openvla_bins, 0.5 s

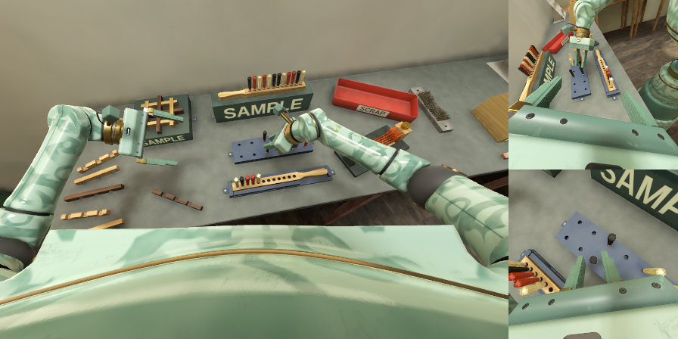R 55 -98 703, -49 9 86, 49 -80 36, 30. L -212 -76 526, 89 12 43, -10 99 -7, 110. Camera 678, 0 -45 -90

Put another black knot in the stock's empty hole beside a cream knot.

128 135 143 127 131 135 70 128 128 128 128 128 128 255
